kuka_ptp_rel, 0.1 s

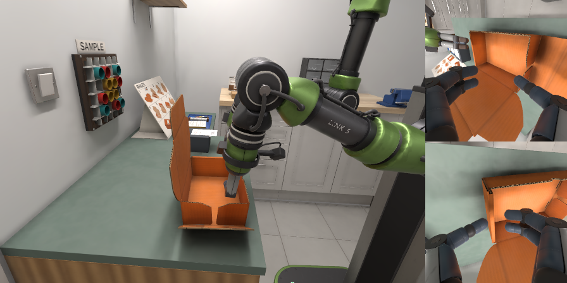R joints -17 -2 107 -28 -97 -76, 495 -124 916, 25 26 -93, -8 96 25, 25, tips 0 -21 129, 12 21 130, -12 21 130. L joints 0 4 110 4 -106 -88, 505 115 989, 10 -70 -71, 9 72 -69, 57, tips 0 38 135, 12 -37 136, -12 -36 136. Torso joints 720. Base. Camera 547 569 1240, -1 -93 -38, -100 -1 3

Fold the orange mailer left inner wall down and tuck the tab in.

R: GRIP(25.4)
L: PTP_REL {A1 3.17, A2 0.08, A3 -0.22, A4 0.43, A5 -0.12, A6 -3.02}
L: GRIP(57.2)
